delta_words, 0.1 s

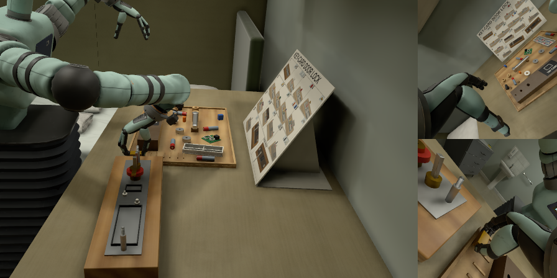R -172 480 941, 0 100 0, -99 0 -10, 24, tips 14 21 104, 21 57 105, 6 57 105. L -246 243 1330, 0 100 0, -99 0 -12, 81, tips 13 10 103, 18 -89 104, 3 -90 105. Base. Camera 1327, 2 41 91, 100 -5 0

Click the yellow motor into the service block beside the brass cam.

R right 0 close 15t502535484i497481494m498483493 L right 0 B500500500
